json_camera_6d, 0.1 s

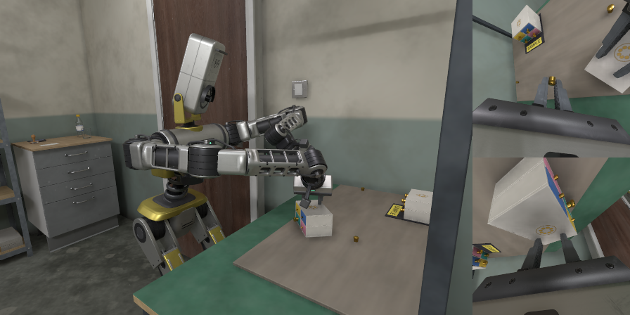R 250 140 911, 20 60 78, -96 -2 26, 36. L 289 61 988, 73 67 12, -66 74 -16, 13. Base. Camera 434, -3 -98 -21
{"right": {"position": [0.250, 0.140, 0.911], "rotation": [-0.175, 0.802, -0.571, -0.964, -0.022, 0.264], "gripper": 0.036}, "left": {"position": [0.289, 0.061, 0.988], "rotation": [0.191, -0.036, -0.981, -0.656, 0.739, -0.155], "gripper": 0.013}, "base": [0.000, 0.000, 0.000]}

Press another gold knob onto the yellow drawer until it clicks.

{"right": {"position": [0.250, 0.154, 0.914], "rotation": [-0.181, 0.790, -0.585, -0.965, -0.029, 0.259], "gripper": 0.036}, "left": {"position": [0.240, 0.073, 0.967], "rotation": [0.397, -0.252, -0.882, -0.559, 0.696, -0.451], "gripper": 0.000}, "base": [0.000, 0.000, 0.000]}
